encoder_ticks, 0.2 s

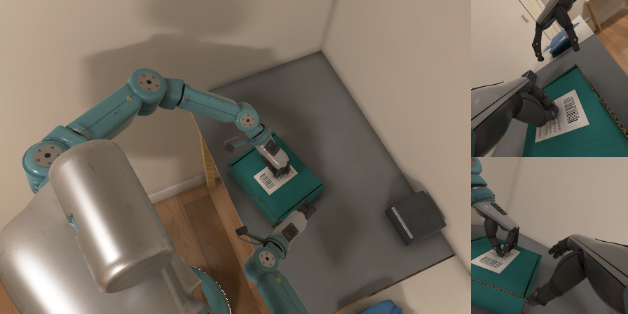R joints 40 45 -78 126 -20 -71 107, 450 -111 127, 43 32 -84, 90 -22 38, 90, tips 15 -5 124, 21 100 126, 4 99 126. L joints 80 20 -106 66 128 -31 -62, 529 18 78, 2 -14 -99, -19 97 -14, 0, tips 14 -44 123, 22 -50 125, 4 -49 124. Torso joints 345. Base. Camera 89 -273 1254, 30 32 -90, 73 -68 0
2499,2557,1161,3478,1815,1245,3267,90,15,-5,124,21,100,126,4,99,126,2957,2280,843,2799,3509,1691,1347,0,14,-44,123,22,-50,125,4,-49,124,345,0,0,2048

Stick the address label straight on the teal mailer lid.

2521,2599,1184,3453,1897,1334,3273,89,15,-5,125,21,99,126,4,99,126,2967,2287,841,2817,3503,1690,1357,0,16,-55,119,21,-41,121,4,-46,123,345,0,0,2048
